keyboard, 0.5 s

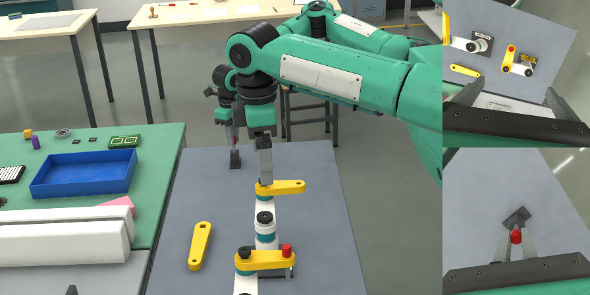R -42 799 1542, -1 100 -1, 56 1 83, 18. L 25 488 851, 0 100 0, 5 0 -100, 110. Base. Camera 888, -5 47 88, 100 10 0

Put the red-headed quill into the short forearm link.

R> d1 r49 s1 x18
